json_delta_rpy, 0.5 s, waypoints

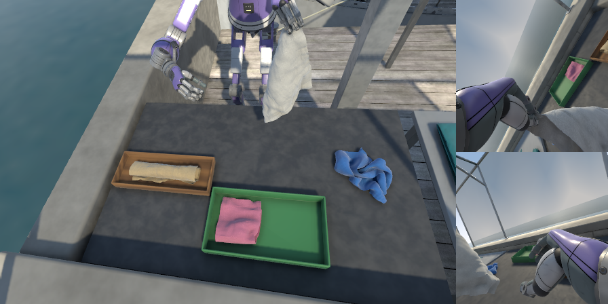R 647 -118 1003, 9 87 -48, 95 8 31, 50, tips 14 15 124, 21 79 125, 4 79 125, -13 80 121. L 631 191 1233, 21 47 -86, -98 12 -18, 0, tips 14 -40 124, 22 -49 125, 3 -46 125, -13 -47 122. Base. Camera 1306 151 1647, -51 -17 -85, -15 98 -11

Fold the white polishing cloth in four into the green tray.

{"right": {"position": {"x": -0.1, "y": 0.1, "z": 0.0}, "thumb": {"thumb_x": 0.1, "thumb_y": -0.3, "thumb_z": 0.0}, "index": {"index_x": 0.0, "index_y": 0.2, "index_z": 0.0}, "middle": {"middle_x": 0.0, "middle_y": 0.1, "middle_z": 0.0}, "ring": {"ring_x": 0.0, "ring_y": 0.2, "ring_z": 0.0}}, "left": {"position": {"x": -0.4, "y": 2.0, "z": 0.3}, "rotation": {"roll": 0.5, "pitch": 0.1, "yaw": 1.5}, "thumb": {"thumb_x": 3.8, "thumb_y": -26.6, "thumb_z": -12.3}, "index": {"index_x": -2.6, "index_y": 15.8, "index_z": -7.1}, "middle": {"middle_x": 1.8, "middle_y": 7.8, "middle_z": -4.3}, "ring": {"ring_x": 0.0, "ring_y": -0.3, "ring_z": 0.0}}, "base": {"forward": 0.1, "left": 0.1, "turn_left": 0.0}}
